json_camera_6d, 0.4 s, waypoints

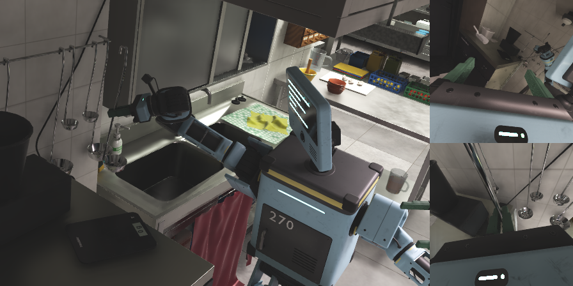R -317 -94 1555, -98 16 15, 6 -47 88, 6. L 500 205 1263, -99 -5 -11, -5 -69 72, 110. Camera 936, 17 -87 -46
{"right": {"position": [-0.317, -0.094, 1.555], "rotation": [-0.213, -0.868, -0.449, 0.056, -0.470, 0.881], "gripper": 0.006}, "left": {"position": [0.500, 0.205, 1.263], "rotation": [0.115, -0.721, -0.683, -0.048, -0.691, 0.721], "gripper": 0.110}}

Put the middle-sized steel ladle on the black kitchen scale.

{"right": {"position": [-0.274, -0.050, 1.472], "rotation": [-0.204, -0.821, -0.533, -0.199, -0.498, 0.844], "gripper": 0.000}, "left": {"position": [0.500, 0.205, 1.263], "rotation": [0.115, -0.721, -0.683, -0.048, -0.691, 0.721], "gripper": 0.110}}
